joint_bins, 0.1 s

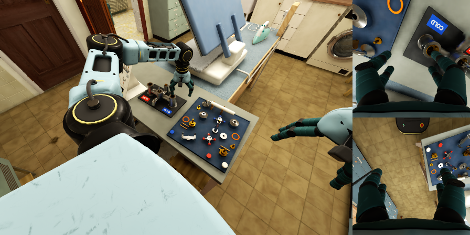R joints 107 21 -87 99 107 -96 -11, 411 -18 332, 0 0 -100, 0 100 0, 112, tips 19 -66 131, 19 66 131, -19 66 131, -19 -66 131. L joints 84 77 -101 82 91 -73 -39, 452 502 110, 0 0 -100, -72 70 0, 78, tips 19 47 131, 19 -47 131, -19 -47 131, -19 47 131. Torso joints 763. Base. Head 54 53. Camera 97 62 634, 35 48 -81, 81 -59 0

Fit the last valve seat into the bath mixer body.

128 128 128 128 128 128 128 255 128 128 128 128 128 128 128 128 128 128 128 128 132 126 121 126 130 131 127 178 128 128 128 128 128 128 128 128 128 128 128 128 128 128 128 128 128 128
